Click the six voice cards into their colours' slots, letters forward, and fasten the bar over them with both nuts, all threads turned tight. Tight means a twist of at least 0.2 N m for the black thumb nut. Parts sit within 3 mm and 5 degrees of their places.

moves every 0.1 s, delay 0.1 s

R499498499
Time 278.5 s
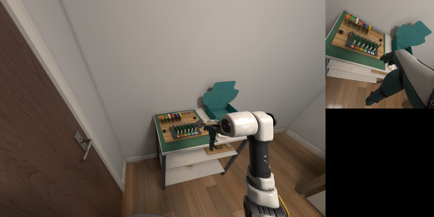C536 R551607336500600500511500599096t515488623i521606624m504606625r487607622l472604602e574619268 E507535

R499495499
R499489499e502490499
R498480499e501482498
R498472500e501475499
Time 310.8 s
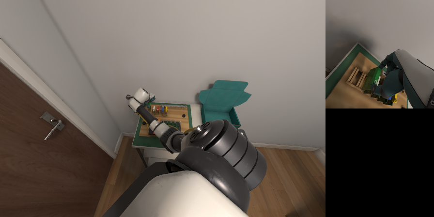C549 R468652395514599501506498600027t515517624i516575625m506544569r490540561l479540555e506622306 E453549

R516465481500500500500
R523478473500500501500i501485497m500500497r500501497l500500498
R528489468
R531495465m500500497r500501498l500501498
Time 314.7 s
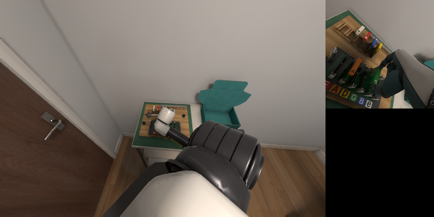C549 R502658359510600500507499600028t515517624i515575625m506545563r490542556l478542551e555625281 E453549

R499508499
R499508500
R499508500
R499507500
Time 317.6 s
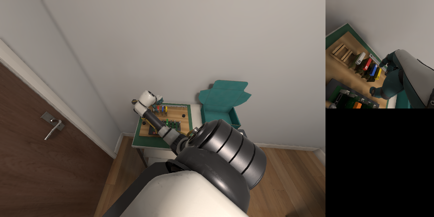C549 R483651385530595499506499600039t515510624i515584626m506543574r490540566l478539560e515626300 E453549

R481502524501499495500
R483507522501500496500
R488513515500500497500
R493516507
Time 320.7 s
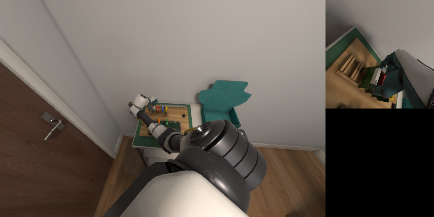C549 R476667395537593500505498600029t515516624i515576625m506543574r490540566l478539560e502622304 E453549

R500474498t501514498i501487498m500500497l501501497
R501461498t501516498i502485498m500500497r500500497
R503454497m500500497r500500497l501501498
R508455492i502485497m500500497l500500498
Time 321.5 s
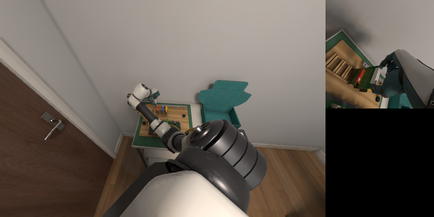C549 R483642389537593500505498600027t515517624i515575625m506543566r490541559l479540554e513624303 E453549

R532497469
R533499468500501501500m500501498r500501499l500501498
R534498468
R534498468
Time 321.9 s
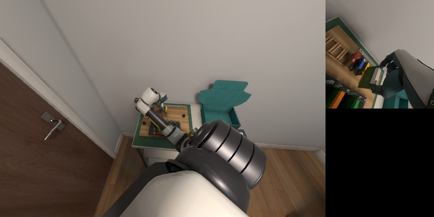C549 R497642376535594500506498600027t515517624i515575625m506544563r490542557l478541552e532627297 E453549

R534499467500500500500m500501500r500501499
R533501467500500501500
R531505470
R523515477
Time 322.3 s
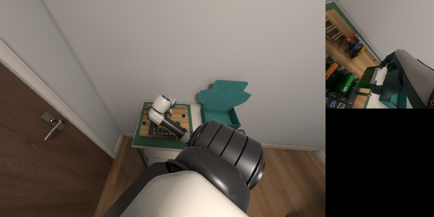C549 R511642363534594501505497600028t515517624i515575625m506545563r490543556l478542551e557621291 E453549

R514523486
R505523493499500500500
R500518498
R498510500
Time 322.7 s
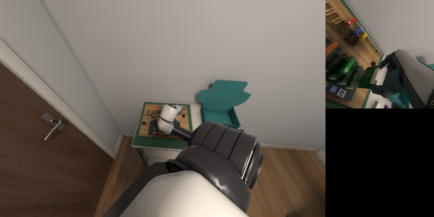C549 R517651358533594500506498600028t515517624i515575625m506545563r490543556l478542551e562620285 E453549

R498503500
hold
hold
hold
hold
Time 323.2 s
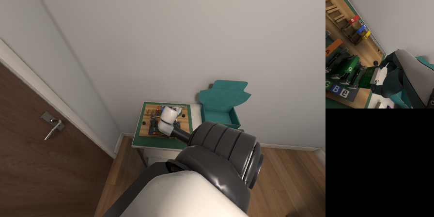C549 R517653358533594500506498600028t515517624i515575625m506545563r490543556l478542551e562621284 E453549

R497499501
hold
hold
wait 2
R498499499500501499500
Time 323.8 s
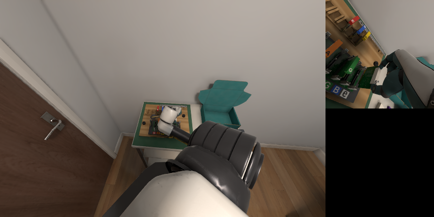C549 R517653358533594500506498600028t515517624i515575625m506545563r490543556l478542551e561621284 E453549

R498500499499502499500
R498502499
R498503500
R499504500
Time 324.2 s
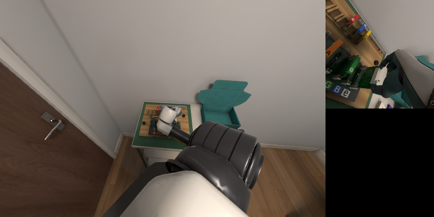C549 R516654358534594498507499600028t515517624i515575625m506545563r490543556l478542551e559622284 E453549

R499504500
R499505499
R498505499
hold
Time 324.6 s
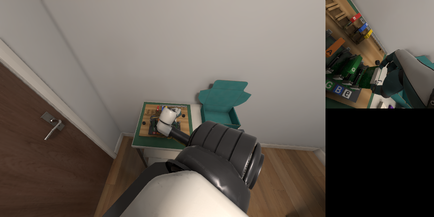C549 R516657358534594498507499600028t515517624i515575625m506545563r490543556l478542551e559623282 E453549

hold
hold
R499502500
R499506500
R499508499
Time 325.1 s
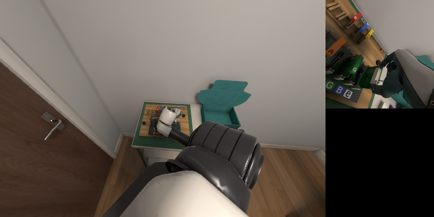C549 R516657358534594498507499600028t515517624i515575625m506545563r490543556l478542551e558623282 E453549

R499508499
R499507499
R498507499
R498508500
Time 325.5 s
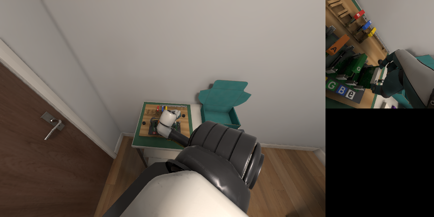C549 R516661358534594498507499600028t515518624i515575625m506545563r490543556l478542551e557624280 E453549

R499509499t503515498
R500512499
R500514499t503514498
R500514499
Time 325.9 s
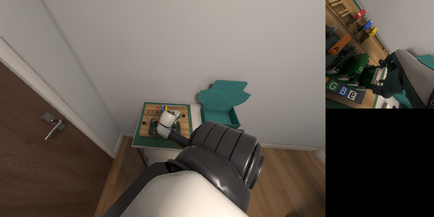C549 R516662359534594499507498600028t513518624i514575625m506545563r490543556l478542551e556625281 E453549

hold
hold
R501507499t502507499i501492499
R500501499t500501500i500501500
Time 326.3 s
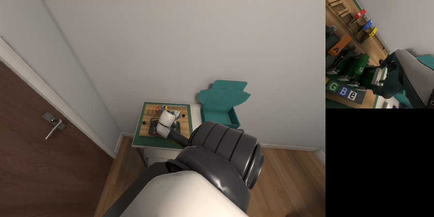C549 R516663360534594499508499600028t512517624i514575625m506545563r490543556l478542551e556625282 E453549

R500498499t500498500i500502500
R500495498t500496500i500504500
R499494498t501494500i500507500m500499503r500499502l500499501
R498492499t502495500i501506500m500499507r500497503l501497503
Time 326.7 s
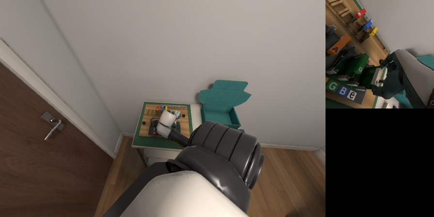C549 R516662358534594498508500600033t512514624i514579625m506545563r490543556l478542551e557624280 E453549

R498484500t502497501m500498507r500498506l500499504
R496475503500500501500t502499501m500500506r500499504l500499503
R490474511500500504500m500500504r500500503l500501504
R482480521501500507500m500500503r500500502l501499504
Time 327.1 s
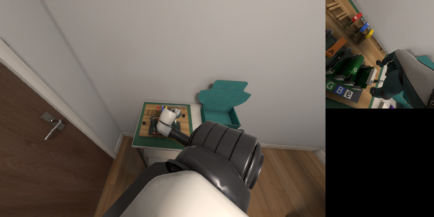C549 R515655359533594498507499600039t514510624i515584625m506543572r490540562l478540555e559622286 E453549

R475488530501499511500r500500502l501499504
R470495535501499515500m500500501r500500502
R469498537502500517500r500500502
R469498537502500517500r500500502
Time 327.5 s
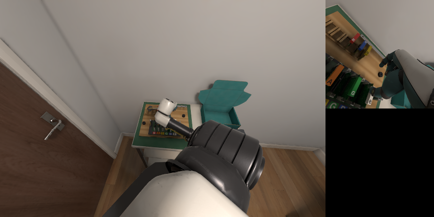C549 R506651370519598499507499600039t515510625i515584625m506543574r490540564l479539559e556621295 E453549

R469498537502500517500
R470499537502500517500
R472503534502499514500
R476507528502499511500
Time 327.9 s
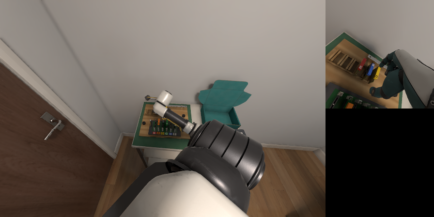C549 R491651387492600502507499600039t515510625i515584625m506543574r490540566l479539560e547619305 E453549

R483514518502500507500
R491517509501500504500
R496512502
hold
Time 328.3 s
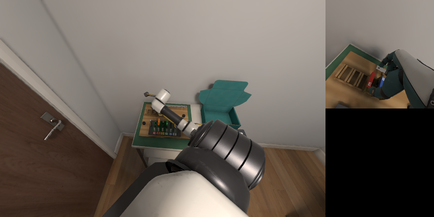C549 R485656394483599502506499600039t515510625i515584625m506543574r490540566l479539560e542621305 E453549

hold
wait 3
R500499499
hold
hold
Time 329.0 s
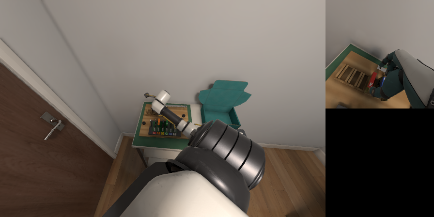C549 R485658394483598503506498600039t515510625i515584625m506543574r490540566l479539560e542621305 E453549

R500498499
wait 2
R499508499
R498518499
R498521499
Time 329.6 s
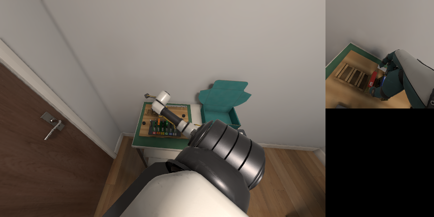C549 R485661394483598503506499600039t515510625i515584625m506543574r490540566l479539560e540622304 E453549

R499516499
R500509499
R500503499
hold
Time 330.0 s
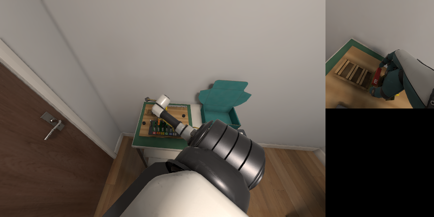C549 R485666394483598503506498600039t515510625i515584625m506543574r490540566l479539560e539623302 E453549

hold
Rt500504500i500494501
R499499499
Rt500504500i500495500
R500498499t500503500i500494500
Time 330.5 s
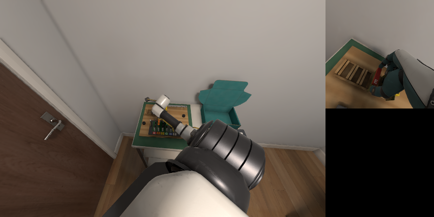C549 R484667394483598503506498600033t515513625i515579626m506543574r490540566l479539560e539623302 E453549

Rt500503500i500494500
R500499499t500504500i500494500
Rt501503499i501496499
R499496499t501509499i501491498m500500498r500500498l500501498
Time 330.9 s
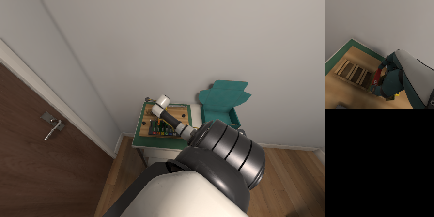C549 R485667394483598503506498600029t515515625i515575626m506543574r490540566l479539560e539623302 E453549

R499485499t501514498i502486497m500500497r500500497l501500497
R499471499t501515498m500500497l501500497
R500458497t501516497i502485497m500500497r500500497l501500497
R499451494t501515498m500500497r500500497
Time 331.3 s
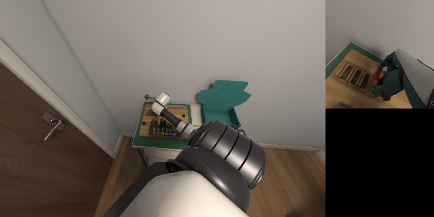C549 R485659394483598503506498600028t515516624i515574625m506543571r490540563l479539557e541622304 E453549

R497455482500500501500i501485497m500500497r500500497l500500498
R495464469500500502500m500500497r500500497l500500498
R494480455500500503500
R493492448500500503500m500500497r500501498l500501498
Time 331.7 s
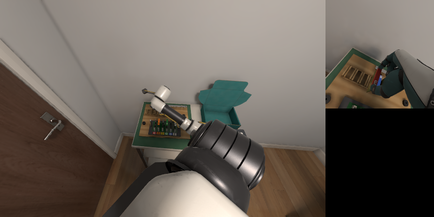C549 R483642383480598504507498600028t515516624i515574625m506544567r491540559l479539553e549619304 E453549

R493500445500500503500
R493504449
R494515461500500501500m500501498r499501499l500501499
R495524475499500501500
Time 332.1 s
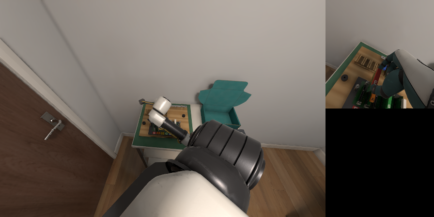C549 R481644363477597504507497600028t515516624i515574625m506544564r490541557l479540552e546627286 E453549

R497526488
R499521496r500501499l500501499
R499512500
hold
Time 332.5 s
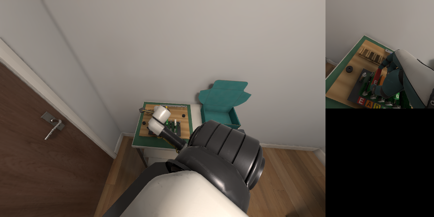C549 R480653360477597503507498600028t515516624i515574625m506545563r490542556l478542551e545629279 E453549

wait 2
R499498499
hold
R499499501499499498500
R498500503497498497500
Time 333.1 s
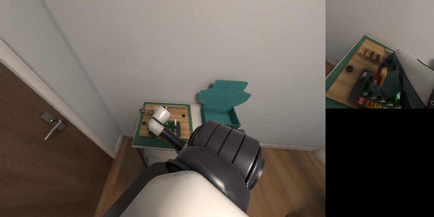C549 R480653360477597503506499600028t515516624i515574625m506545563r490542556l478542551e545629279 E453549

R497501502
R498503501
R499504499
R499504499
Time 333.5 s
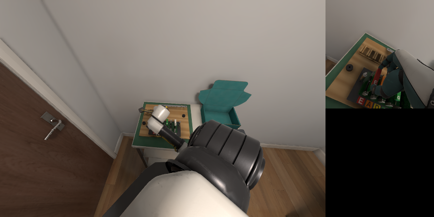C549 R480655361479598500505501600028t515516624i515574625m506545563r490542556l478542551e544629280 E453549

R499505499
R499504499
R500502500
hold
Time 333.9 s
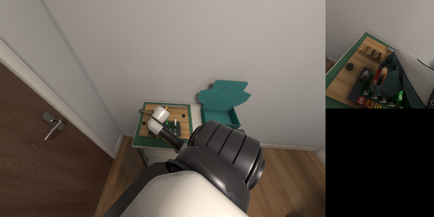C549 R480657361479598500505501600028t515516624i515574625m506545563r490542556l478542551e544630280 E453549

R499499500
Rt500515497r500501500
R499499499
R499502499
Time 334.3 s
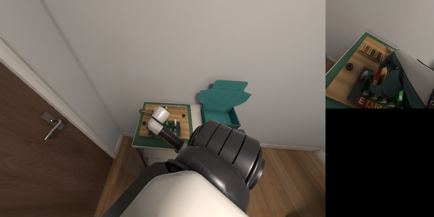C549 R480657361479598500505501600028t515516624i515574625m506545563r490543556l478542551e544630280 E453549

R499506499
R499508499
R499508500
R499508500
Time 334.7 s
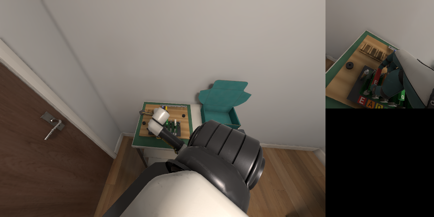C549 R480660361479598500505501600028t515516624i515574625m506545563r490543556l478542551e543630278 E453549

R499508499
R499508499
R500509499
R500513499
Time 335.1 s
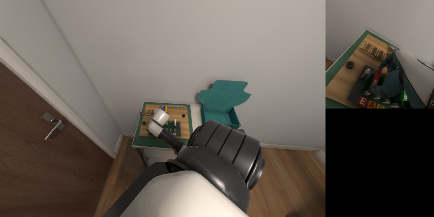C549 R480662361478598501505500600028t515516624i515573625m506545563r490543556l478542551e543630278 E453549

R500516499
R500516499
hold
hold
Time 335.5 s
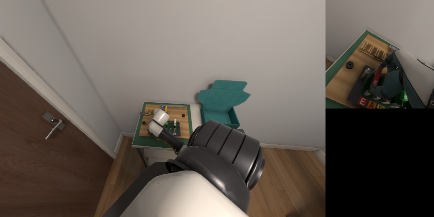C549 R479662363478598502505499600029t515515623i515572625m506545563r490543556l478542551e543630280 E453549

R499509498t500508499i501493499
R499503498t500501500i500501500
R499499498t500498500i500502500
R499497498t500496500i500505500
